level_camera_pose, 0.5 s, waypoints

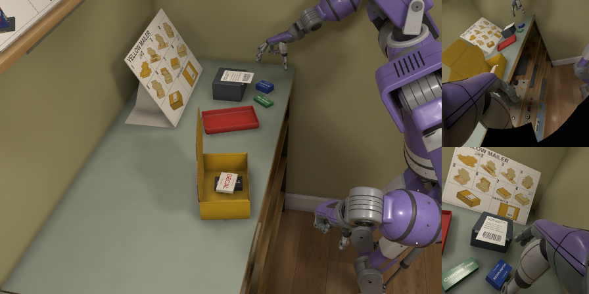R 154 986 1777, -20 97 -15, -88 -11 47, 96, tips 15 -9 124, 24 103 125, 6 102 125, -10 40 66. L 234 970 888, 0 100 0, 43 0 -90, 54, tips 15 -13 124, 24 -81 125, 6 -81 126, -10 -40 66. Base. Camera 1921, -2 61 79, 100 4 0
R538747694480597485412489547096t500500500i500500500m500500500r500500500 L559743472500600500543500410054t500500500i500500500m500500500r500500500 B500500500

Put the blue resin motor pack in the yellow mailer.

R544747699479595477425500566096 Lt500500501i500501500
